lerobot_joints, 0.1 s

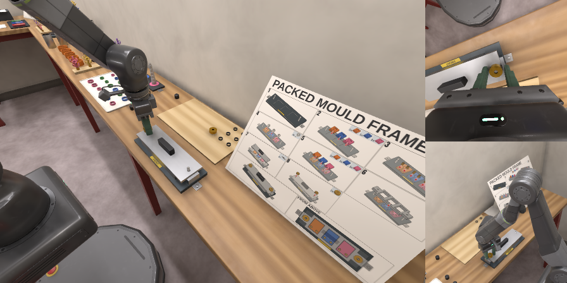R joints -11 35 108 0 37 -146, 449 6 57, 0 0 -100, 40 92 0, 36. Torso joints 437. Camera 193 -479 482, 57 44 -69, 63 -78 2
{"j1.pos": -10.7, "j2.pos": 34.9, "j3.pos": 108.1, "j4.pos": -0.4, "j5.pos": 36.9, "j6.pos": -145.6, "grip.pos": 33, "t1.pos": 436.5}

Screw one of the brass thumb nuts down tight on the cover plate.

{"j1.pos": -10.7, "j2.pos": 34.9, "j3.pos": 108.1, "j4.pos": -0.4, "j5.pos": 36.9, "j6.pos": -145.6, "grip.pos": 0, "t1.pos": 436.5}
